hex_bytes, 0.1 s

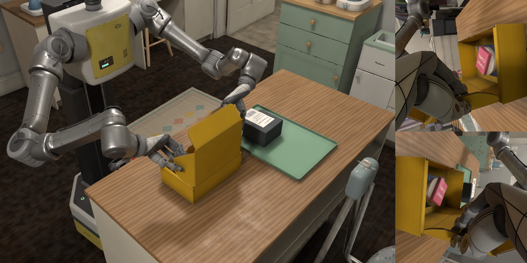R -61 817 876, 76 61 -21, 22 6 97, 0, tips 16 36 133, 24 51 134, 6 52 135, -11 53 131. L 133 818 1068, 20 62 -76, 98 -6 20, 0, tips 17 -41 134, 24 -55 134, 6 -56 134, -11 -56 131. Base. Camera 1822, -1 62 79, 100 1 0

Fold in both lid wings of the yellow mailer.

8098347F287782E88BFFF8008008008008008008008008008008008008147C87F977881D772FFF7F3802800800800800800800800800800800800800800
